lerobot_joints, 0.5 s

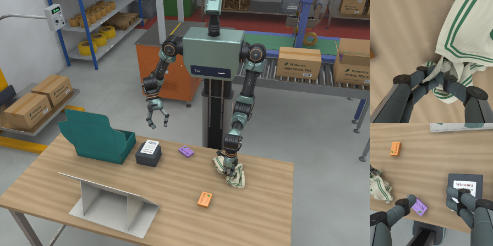R joints -3 26 139 40 -102 112, 417 -218 250, 38 28 -88, 15 -96 -24, 50, tips 0 -34 146, 12 33 147, -12 33 147. L joints 17 -6 85 -6 -102 -25, 508 195 64, 0 0 -100, -91 42 0, 0, tips 0 15 144, 12 3 145, -12 7 144. Torso joints 811. Base. Camera 1626 331 1297, -75 -25 -62, -29 96 -4
{"right_j1.pos": -2.6, "right_j2.pos": 26.3, "right_j3.pos": 139.1, "right_j4.pos": 40.3, "right_j5.pos": -102.3, "right_j6.pos": 112.5, "right_grip.pos": 40, "right_thumb_x.pos": 0.0, "right_thumb_y.pos": -34.2, "right_thumb_z.pos": 145.7, "right_index_x.pos": 11.5, "right_index_y.pos": 32.8, "right_index_z.pos": 146.9, "right_middle_x.pos": -11.5, "right_middle_y.pos": 32.8, "right_middle_z.pos": 146.9, "left_j1.pos": 16.8, "left_j2.pos": -6.4, "left_j3.pos": 84.9, "left_j4.pos": -6.4, "left_j5.pos": -101.6, "left_j6.pos": -24.6, "left_grip.pos": 0, "left_thumb_x.pos": 0.0, "left_thumb_y.pos": 15.2, "left_thumb_z.pos": 143.7, "left_index_x.pos": 11.5, "left_index_y.pos": 3.1, "left_index_z.pos": 145.3, "left_middle_x.pos": -11.5, "left_middle_y.pos": 6.6, "left_middle_z.pos": 143.7, "t1.pos": 811.4, "forward.pos": 0.0, "left.pos": 0.0, "turn_left.pos": 0.0}

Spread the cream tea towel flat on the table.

{"right_j1.pos": -3.0, "right_j2.pos": 28.0, "right_j3.pos": 138.6, "right_j4.pos": 41.6, "right_j5.pos": -100.5, "right_j6.pos": 113.2, "right_grip.pos": 40, "right_thumb_x.pos": 0.0, "right_thumb_y.pos": -34.3, "right_thumb_z.pos": 145.9, "right_index_x.pos": 11.5, "right_index_y.pos": 33.2, "right_index_z.pos": 146.9, "right_middle_x.pos": -11.5, "right_middle_y.pos": 33.2, "right_middle_z.pos": 146.9, "left_j1.pos": 15.1, "left_j2.pos": -6.2, "left_j3.pos": 91.0, "left_j4.pos": -4.8, "left_j5.pos": -103.0, "left_j6.pos": -25.1, "left_grip.pos": 0, "left_thumb_x.pos": 0.0, "left_thumb_y.pos": 9.4, "left_thumb_z.pos": 141.7, "left_index_x.pos": 11.5, "left_index_y.pos": 8.4, "left_index_z.pos": 142.0, "left_middle_x.pos": -11.5, "left_middle_y.pos": 8.7, "left_middle_z.pos": 142.2, "t1.pos": 811.5, "forward.pos": 0.1, "left.pos": 0.0, "turn_left.pos": 0.0}
